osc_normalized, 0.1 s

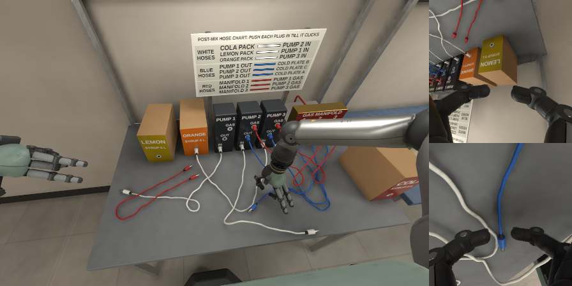R 439 -268 49, -15 11 -98, -82 -57 6, 25, tips 0 -22 129, 23 102 129, 0 20 131, -23 103 129. L 491 389 333, 55 -38 -75, 58 82 0, 25, tips 0 22 129, 23 -103 129, 0 -21 130, -23 -102 129. Base. Camera 132 -9 738, 66 -9 -74, -13 -99 0

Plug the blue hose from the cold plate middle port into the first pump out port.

[-0.009, 0.013, -0.033, 0.000, 0.001, -0.014, 0.63, 0.000, 0.015, 0.000, 0.000, 0.000, 0.000, 0.000, -0.012, -0.003, 0.000, 0.000, 0.000, 0.000, 0.000, 0.000, 0.000, 0.000, 0.000, 0.60, 0.000, 0.000, 0.000, 0.000, 0.000, 0.000, 0.000, 0.000, 0.000, 0.000, 0.000, 0.000, 0.000, 0.000, 0.000]
